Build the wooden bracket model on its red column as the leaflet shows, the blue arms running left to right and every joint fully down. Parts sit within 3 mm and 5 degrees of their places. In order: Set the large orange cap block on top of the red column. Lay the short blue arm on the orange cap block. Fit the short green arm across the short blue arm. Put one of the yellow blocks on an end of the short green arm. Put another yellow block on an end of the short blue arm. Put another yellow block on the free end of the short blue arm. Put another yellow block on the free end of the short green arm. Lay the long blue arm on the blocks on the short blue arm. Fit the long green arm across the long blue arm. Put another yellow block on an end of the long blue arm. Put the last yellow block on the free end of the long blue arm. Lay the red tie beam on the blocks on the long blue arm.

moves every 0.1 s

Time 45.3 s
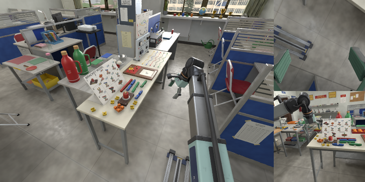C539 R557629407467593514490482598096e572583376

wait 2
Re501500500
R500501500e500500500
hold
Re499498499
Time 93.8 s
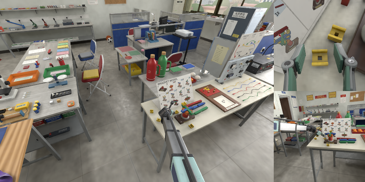C539 R580719446547562563580500440050e553675386

R500523500
R500520500
R500513500
hold
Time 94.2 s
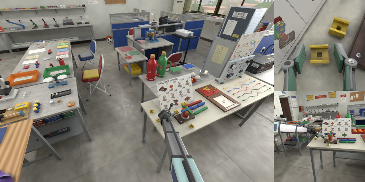C539 R580725446547562563580500440050e553681386

hold
R500501500500500500460
R500501500500500500460
R500501500500500500460
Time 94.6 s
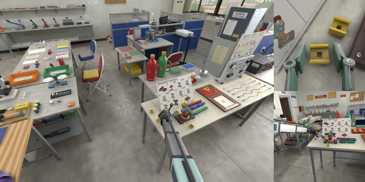C539 R580725446547562563580500440037e553682386

R500500500500500500460
R500500500500500500469
hold
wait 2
R500492500
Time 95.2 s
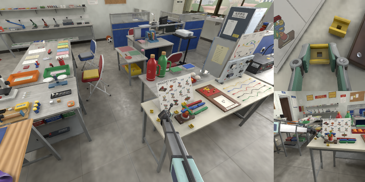C539 R580725446547561563580500440031e553682386

R500481500
R501466500500500499500
R502453500501500499500
R505443500504498497500
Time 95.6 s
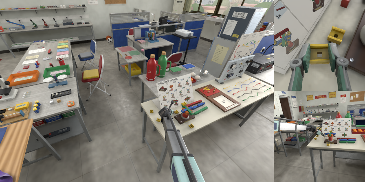C539 R581714446547561564580500441031e553674386

R509436499507496496500
R516435498512492493500
R523435499516489491500
R531444498520484488500
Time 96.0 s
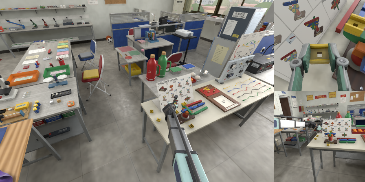C539 R586694446545549575585501448031e557662380

R535454498521480488500
R532470497517479490500
R525484497512481493500
R521491497508483494500
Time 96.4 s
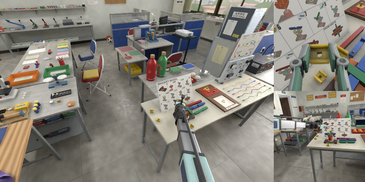C538 R595683442536531588593499463031e570660368

R519493498507485495500
R521494498505484496500
R524497498502481496500
R528501497499477497500
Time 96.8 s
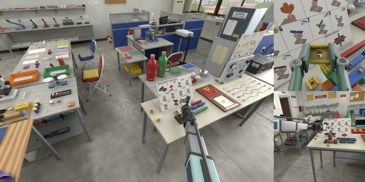C539 R602682445516523596599495485031e584663367

R531503496494474497500
R534505495489471498500
R536506494483471498500
R537508493478472498500
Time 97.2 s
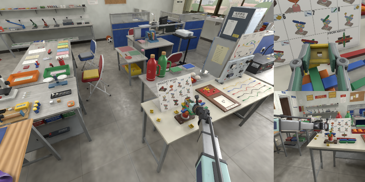C539 R613683443487534593598493516031e607660368

R535510492475475498500
R531511493474480498500
R524512494478485498500
R517514496484491498500
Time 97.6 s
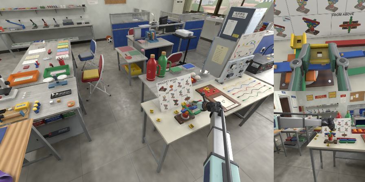C538 R623686438471557577593498536031e625650372

R509512498491495499500
hold
R502503500498499500500
R501501500
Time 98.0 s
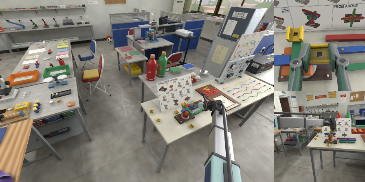C539 R624689441467561572591500541031e630651378

hold
hold
R500502499501500500500
R500505499
R500507499
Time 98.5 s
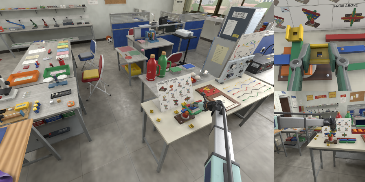C539 R624690441467561572591500541031e630652378

R500507500501499501500
R500507500
R500507500
R500507500500500500500
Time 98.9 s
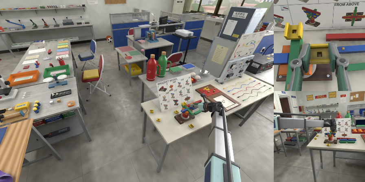C539 R624692441466560572591500542031e631654378

hold
R500503500
hold
hold
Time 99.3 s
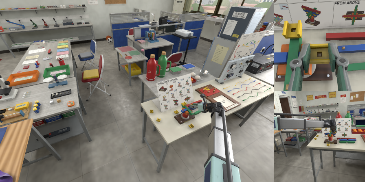C539 R624693441467560572591500542031e631655378

hold
R500501500500500500513
hold
hold
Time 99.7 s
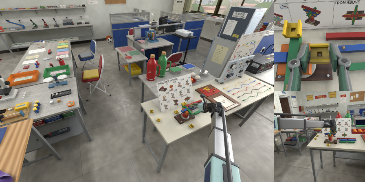C539 R624694441467560572591500542043e631655378

hold
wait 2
R500489500
R499478498500500500506
R498471487
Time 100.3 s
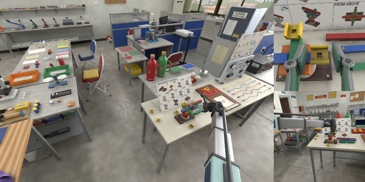C538 R624690437468560573592500540046e630652374

R495472474499499500500
R493484459499498499500
R491498449499498499500
R491515445499498499500
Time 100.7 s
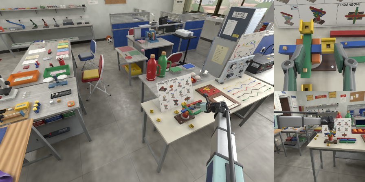C539 R622685430466561571590500543050e629647368

R491527446498498500500
R493539454
R494547464499498500500
R496554476499499499500
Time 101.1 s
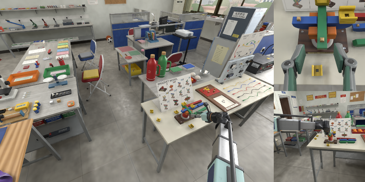C539 R620695415465562570590500545050e626655354

R498555484
R499548492
R500538496
R500524498
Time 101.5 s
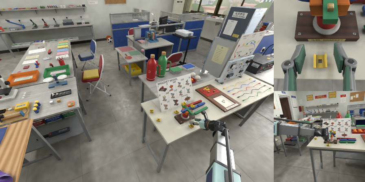C539 R619711411465563570589500545050e626668351

hold
hold
R500501500
hold
hold
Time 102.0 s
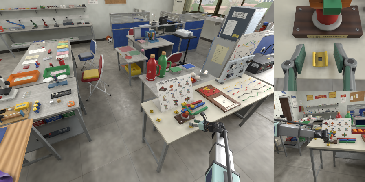C539 R619714410465563569589500545050e626671351

R500507500
R500515500
R500523500
R500526500
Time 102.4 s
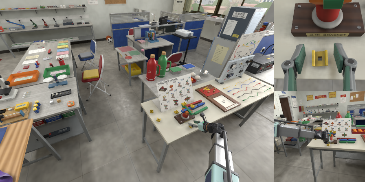C539 R619718411465563570589500545050e626674351

R500524500
R500519500
R500513500
hold
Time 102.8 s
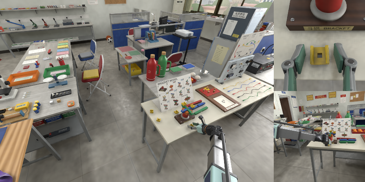C539 R619725411465563569589500545050e626680351

hold
R500501500500500500460
R500500500500500500460
R500500500500500500460
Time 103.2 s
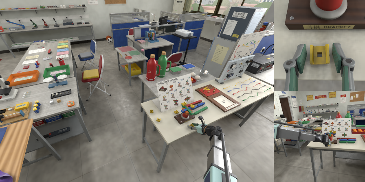C539 R619725411465563569589500545037e626681352

R500500500500500500463
hold
hold
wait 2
R500491500
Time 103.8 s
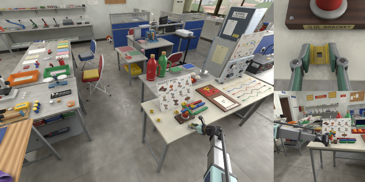C539 R619725411465563569589500545031e626681352

R500480500
R500464500500500501500
R500451500
R500440500
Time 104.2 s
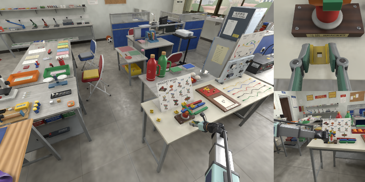C539 R619714411465563569589500545031e626673351

R499435500501500500500
R497439503505505500500
R494448506511511500500
R491463511517519501500
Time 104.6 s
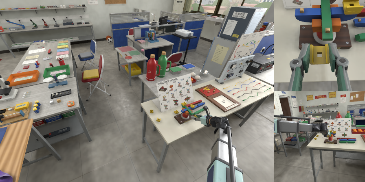C539 R618695412469558575592498539031e623657349

R489475514521525501500
R488484515521530501500
R488488515520533502500
R488491515517535502500
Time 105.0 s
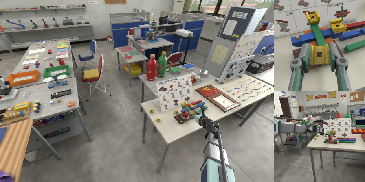C539 R615689416491541591599494512031e608660344

R488493514514535503500
R490496510509529502500
R492498506504521502500
R495500503501514502500
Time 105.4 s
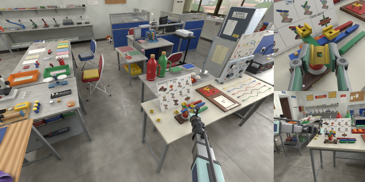C539 R611687420523530593597497477031e591663345

R496499504501510502500
R497498504502509501500
R496498505501509501500
R496499504501509501500
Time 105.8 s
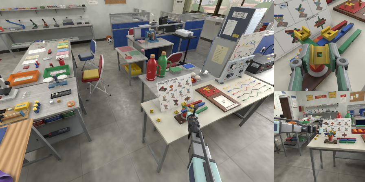C539 R610687422532529590594499467031e585663347

R496499504500509501500
R494498506499515503500
R492497509498523505500
R488497512496530508500
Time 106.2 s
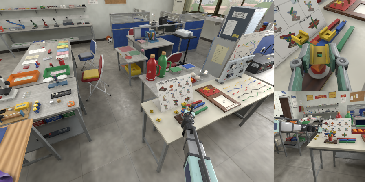C538 R608685421548531582586502449031e577661349

R486498513493534510500
R485499512490534512500
R484501512487533514500
R485503511485530515500
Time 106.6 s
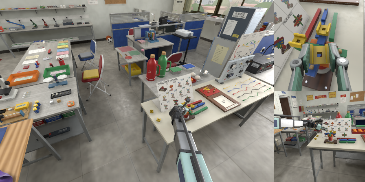C539 R604686428568546558563505422031e564656368

R486505510485527515500
R488507507487521513500
R491509505490514509500
R495509502494508506500
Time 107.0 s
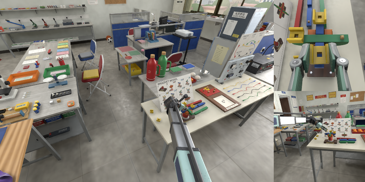C539 R600688430571561535544501410031e558650385

R498506501497504503500
hold
hold
hold
R500503501
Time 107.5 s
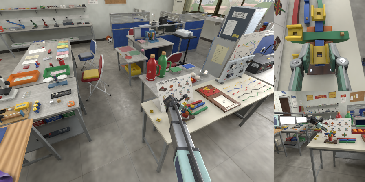C539 R600689430571563532542500409031e558650387

R500506501500501499500
R500508501
R500508500
R500507500
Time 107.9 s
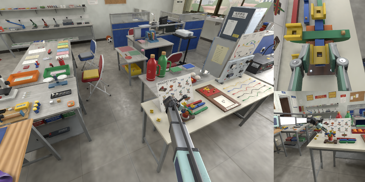C539 R600691430571562532541500409031e558652388

R500507500
R500506500
R500505500
hold
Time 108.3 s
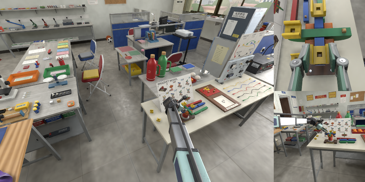C539 R600693430571562532541500409031e558654388

hold
hold
R500501500500500500513
hold
hold
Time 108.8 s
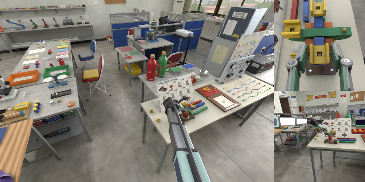C539 R600694430571562532541500409044e558654388

hold
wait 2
R500487500
R498475503500499500493
R489464516500498500500
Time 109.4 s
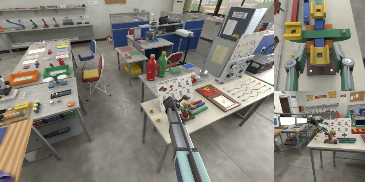C538 R600689428572562530539500408044e557650386

R480465530500496500500
R474484541501495499500
R475510543501495499500
R483537535
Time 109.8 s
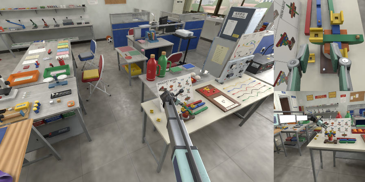C539 R593684441570562535545500411037e553646396

R490556526
R497565516
R501565509500499500500
R503557505
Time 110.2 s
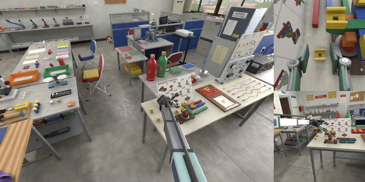C539 R591702448570561537546500411037e551662403

R503545502
R502528501
hold
hold
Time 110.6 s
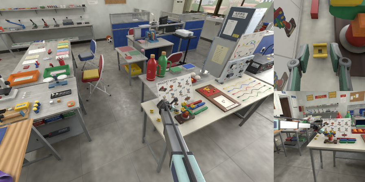C539 R592714449570561537547500412037e552672403

hold
hold
R503508502
R506516503
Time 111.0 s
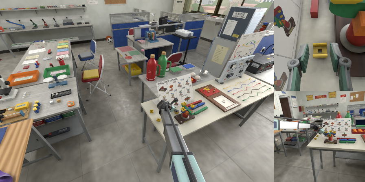C539 R592715449570562537547500412037e552673404

R509523505
R510525506
R510524505
R509520504
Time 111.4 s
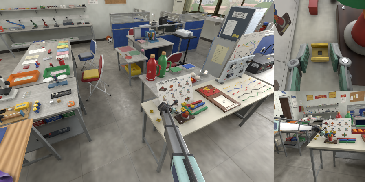C539 R595723451570561537547500412037e554680405

R506513503
hold
hold
R501501500500500500463
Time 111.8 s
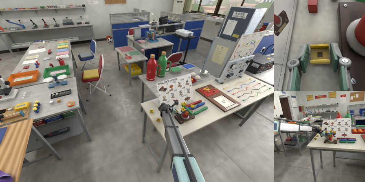C539 R596725451570561537547500412037e556683406

hold
hold
hold
hold
